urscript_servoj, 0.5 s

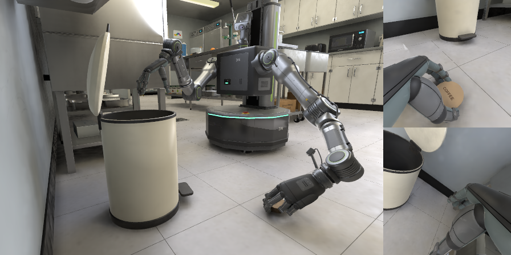R joints 65 -18 83 162 109 -160, 726 72 412, 0 0 -100, 100 0 0, 114, tips 18 -13 147, 25 124 148, 5 125 149, -15 125 145, -33 123 122. L joints 14 51 42 105 -69 -54, 528 637 21, -6 -50 -86, -98 21 -6, 60, tips 18 -17 148, 28 -94 149, 8 -95 149, -12 -48 79, -26 -46 71. Torso joints 44. Camera 1123 1019 440, -53 -82 -21, -84 54 -2
servoj([1.1403, -0.3062, 1.4443, 2.8190, 1.9072, -2.7922]) # right
rq_move(0) # right
set_thumb([0.018, -0.013, 0.147]) # right
set_index([0.025, 0.124, 0.148]) # right
set_middle([0.005, 0.125, 0.149]) # right
set_ring([-0.015, 0.125, 0.145]) # right
set_little([-0.033, 0.123, 0.122]) # right
servoj([0.2453, 0.8921, 0.7276, 1.8296, -1.2126, -0.9467]) # left
rq_move(121) # left
set_thumb([0.018, -0.017, 0.148]) # left
set_index([0.028, -0.094, 0.149]) # left
set_middle([0.008, -0.095, 0.149]) # left
set_ring([-0.012, -0.048, 0.079]) # left
set_little([-0.026, -0.046, 0.071]) # left
set_torso([0.044])

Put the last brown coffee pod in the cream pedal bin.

servoj([0.2454, 0.8917, 0.7259, 1.8268, -1.2136, -0.9453]) # left
rq_move(159) # left
set_thumb([0.019, -0.025, 0.147]) # left
set_index([0.028, -0.090, 0.149]) # left
set_middle([0.008, -0.094, 0.149]) # left
set_ring([-0.012, -0.048, 0.075]) # left
set_little([-0.025, -0.046, 0.068]) # left
